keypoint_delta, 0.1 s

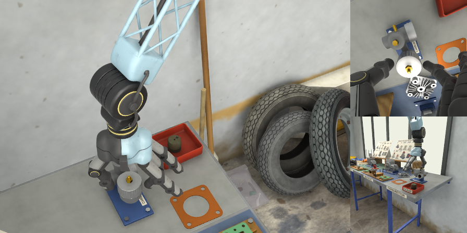R -107 947 713, 0 100 0, 100 0 5, 64, tips 0 -45 176, 30 110 168, 0 43 178, -30 105 172. Camera 1045, 0 72 69, 100 1 0

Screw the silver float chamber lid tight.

R500501499505499464495499537t500498500i500512491m500501500r500516488
